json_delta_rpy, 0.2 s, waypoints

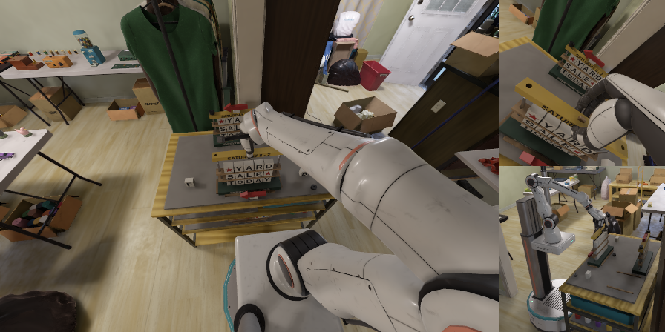R 479 101 275, 2 -1 -100, 100 3 2, 26, tips 21 43 176, 33 91 178, 8 91 178, -14 61 79, -31 60 72. Base. Head -6 53. Camera 14 149 798, 60 -6 -80, -11 -99 0

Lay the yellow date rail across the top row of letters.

{"arm": {"position": {"x": -1.9, "y": -1.1, "z": -6.4}, "rotation": {"roll": 0.0, "pitch": 0.0, "yaw": -0.5}, "grip": 0.09, "thumb": {"thumb_x": 2.5, "thumb_y": 34.1, "thumb_z": -12.0}, "index": {"index_x": -2.2, "index_y": -17.2, "index_z": -5.3}, "middle": {"middle_x": -0.7, "middle_y": -17.6, "middle_z": -7.1}, "ring": {"ring_x": -0.4, "ring_y": -0.4, "ring_z": 0.4}, "little": {"little_x": 0.5, "little_y": 0.0, "little_z": 0.0}}, "base": {"forward": 0.0, "left": 0.2, "turn_left": 0.0}}
